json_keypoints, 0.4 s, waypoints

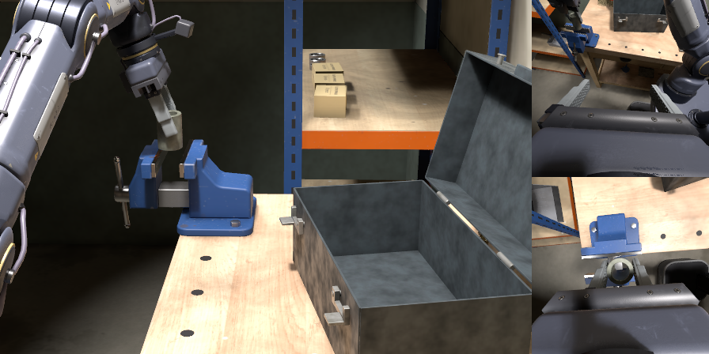R 647 -355 1060, 2 -35 -94, -100 0 -2, 42. L 362 38 1204, 10 -78 -62, -99 -11 -2, 110. Camera -767 -571 1461, 94 4 -33, 4 -100 -1
{"right": {"points": [644.2, -312.9, 1172.2, 677.7, -355.0, 1060.5, 615.9, -355.1, 1059.2]}, "left": {"points": [350.1, 131.6, 1278.3, 297.1, 31.0, 1202.8, 426.3, 45.1, 1205.3]}}

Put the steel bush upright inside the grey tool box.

{"right": {"points": [606.1, -230.7, 1164.6, 632.5, -273.1, 1052.5, 580.7, -273.1, 1052.2]}, "left": {"points": [349.9, 131.7, 1278.3, 297.0, 31.0, 1202.8, 426.2, 45.1, 1205.4]}}
